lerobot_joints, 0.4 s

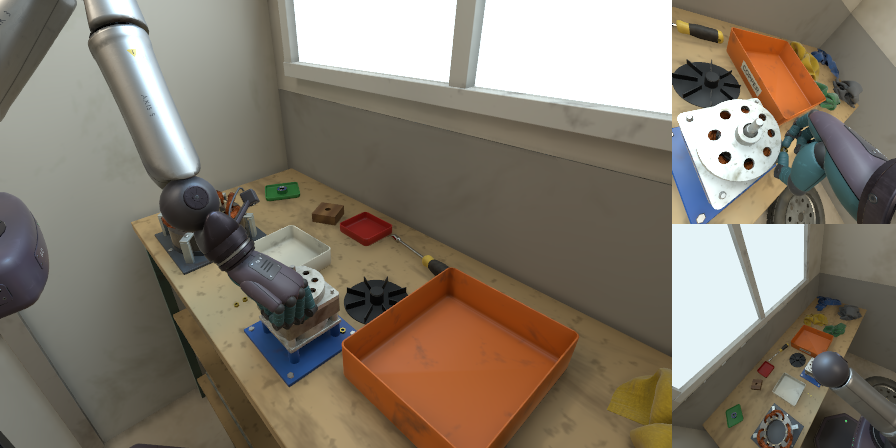R joints -6 53 -41 123 -22 -19 67, 415 -251 922, 0 0 -100, 54 -84 0, 0, tips 17 35 106, 19 56 107, 7 44 66, -10 40 59, -22 41 53. Torso joints 798. Base. Camera 221 -652 1360, 51 69 -51, 78 -62 -5
{"j1.pos": -5.8, "j2.pos": 53.4, "j3.pos": -40.7, "j4.pos": 122.8, "j5.pos": -21.7, "j6.pos": -19.0, "j7.pos": 66.9, "grip.pos": 0, "thumb_x.pos": 17.3, "thumb_y.pos": 34.9, "thumb_z.pos": 105.7, "index_x.pos": 19.1, "index_y.pos": 56.0, "index_z.pos": 107.3, "middle_x.pos": 6.7, "middle_y.pos": 43.9, "middle_z.pos": 65.5, "ring_x.pos": -10.1, "ring_y.pos": 40.0, "ring_z.pos": 58.6, "little_x.pos": -21.5, "little_y.pos": 40.6, "little_z.pos": 53.1, "t1.pos": 798.1, "forward.pos": 0.0, "left.pos": 0.0, "turn_left.pos": 0.0}

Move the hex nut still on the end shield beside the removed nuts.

{"j1.pos": -5.8, "j2.pos": 51.3, "j3.pos": -40.9, "j4.pos": 123.3, "j5.pos": -22.6, "j6.pos": -17.8, "j7.pos": 66.5, "grip.pos": 0, "thumb_x.pos": 17.6, "thumb_y.pos": 37.9, "thumb_z.pos": 104.5, "index_x.pos": 19.6, "index_y.pos": 53.0, "index_z.pos": 105.6, "middle_x.pos": 6.7, "middle_y.pos": 44.9, "middle_z.pos": 64.4, "ring_x.pos": -10.0, "ring_y.pos": 42.6, "ring_z.pos": 57.2, "little_x.pos": -21.0, "little_y.pos": 40.6, "little_z.pos": 53.0, "t1.pos": 798.1, "forward.pos": 0.0, "left.pos": 0.1, "turn_left.pos": 0.0}
